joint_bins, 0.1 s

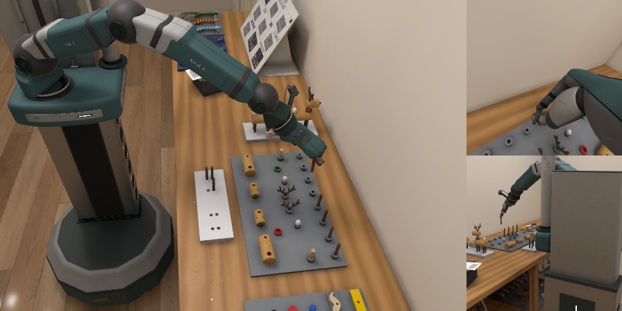R joints -64 58 60 17 39, 372 727 988, -24 36 -90, 83 56 0, 0, tips 15 33 125, 17 52 126, 6 43 70. Torso joints 673. Base. Camera 1053 400 1707, -70 11 -71, 13 99 2

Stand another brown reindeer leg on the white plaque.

129 113 148 123 128 1 128 128 128 128 128 128 128 128 128 128 128 128 128
